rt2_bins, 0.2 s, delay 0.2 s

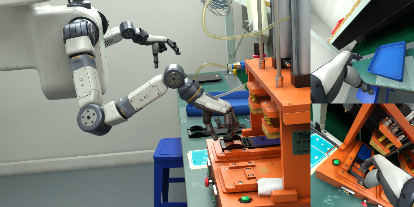R 453 -339 156, 8 1 -100, 100 0 8, 20, tips 15 29 125, 24 64 126, 6 64 126, -10 40 66, -22 39 59. L 308 461 250, 29 17 -94, -81 -47 -34, 96, tips 15 12 123, 24 -106 124, 6 -107 126, -10 -40 66, -22 -39 59. Camera 336 -1738 630, -4 97 -25, 99 2 -10

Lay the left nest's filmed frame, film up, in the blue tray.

0 129 128 124 127 129 128 200 128 128 128 128 128 128 128 128 128 128 128 128 128 128 128 128 128 128 128 128 128 0 128 128 128 128 128 128 128 128 128 128 128 128 128 128 128
